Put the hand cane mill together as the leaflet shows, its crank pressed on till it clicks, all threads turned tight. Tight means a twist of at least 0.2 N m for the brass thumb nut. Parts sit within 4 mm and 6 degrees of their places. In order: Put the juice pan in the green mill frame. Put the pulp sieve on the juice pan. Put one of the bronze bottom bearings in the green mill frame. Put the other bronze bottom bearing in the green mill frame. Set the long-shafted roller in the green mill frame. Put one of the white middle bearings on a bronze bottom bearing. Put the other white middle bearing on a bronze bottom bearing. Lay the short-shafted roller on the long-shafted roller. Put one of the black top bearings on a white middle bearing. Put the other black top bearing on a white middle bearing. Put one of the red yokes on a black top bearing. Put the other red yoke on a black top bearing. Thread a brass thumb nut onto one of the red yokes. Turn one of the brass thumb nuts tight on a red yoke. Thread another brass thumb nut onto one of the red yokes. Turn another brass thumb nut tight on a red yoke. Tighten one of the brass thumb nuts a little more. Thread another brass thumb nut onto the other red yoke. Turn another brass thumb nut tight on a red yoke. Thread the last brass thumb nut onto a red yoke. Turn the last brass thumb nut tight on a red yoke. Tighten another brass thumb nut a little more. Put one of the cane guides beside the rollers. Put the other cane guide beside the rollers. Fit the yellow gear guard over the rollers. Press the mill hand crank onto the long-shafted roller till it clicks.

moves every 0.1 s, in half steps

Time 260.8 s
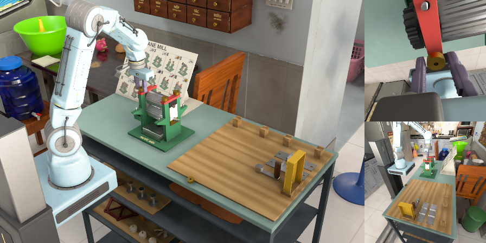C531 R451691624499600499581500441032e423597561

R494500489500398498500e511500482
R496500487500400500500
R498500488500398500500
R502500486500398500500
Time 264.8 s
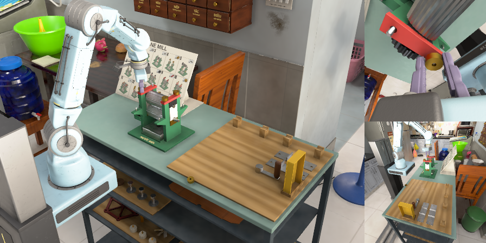C531 R454691624500600499509499400025e422597563

R511500498500610500500
R509500495500608502500
R507500495500606502500
R507500493500608500500
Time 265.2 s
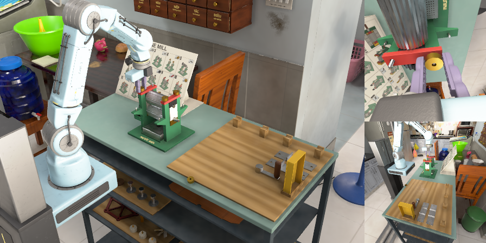C531 R456691624500600499441499419025e420597565

R506500491500608500500e494498501
R504500490500606500500e494498499
R502500490500606500500
R500500490500606500500
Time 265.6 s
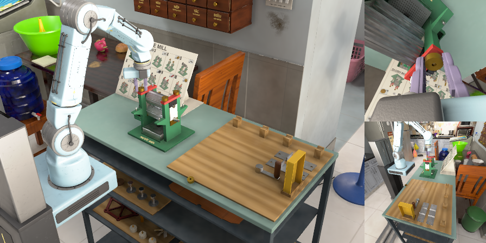C531 R457691621500600499400500497025e418596566

R498500489500604500500
R495500491500602500500
R495500493500592500500
R496500497500554500500
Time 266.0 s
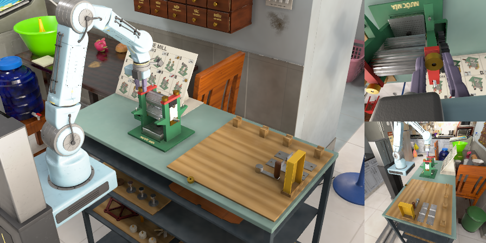C531 R456691619500600499421500562025e415596566

R498500500
R500500502500502500500
hold
R500500502500500500510
